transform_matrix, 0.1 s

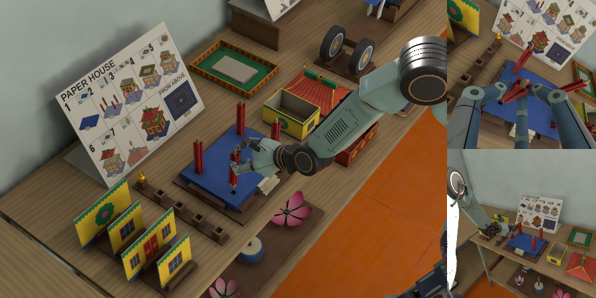R 509 -345 168, 52 -64 -56, -78 -63 -1, 15, tips 0 -24 147, 9 6 146, -9 6 146. Base. Camera 819 746 1394, -17 -67 -72, -97 24 0
matrix: 0.344 -0.780 0.522 0.509 -0.444 -0.625 -0.642 -0.345 0.828 -0.011 -0.561 0.168; gripper: 0.015; thumb: 0.000 -0.024 0.147; index: 0.009 0.006 0.146; middle: -0.009 0.006 0.146
base: 0.000 0.000 0.000

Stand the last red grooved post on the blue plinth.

matrix: 0.349 -0.781 0.518 0.509 -0.452 -0.625 -0.636 -0.346 0.820 -0.012 -0.572 0.166; gripper: 0.000; thumb: 0.000 -0.019 0.145; index: 0.009 0.003 0.145; middle: -0.010 0.004 0.146
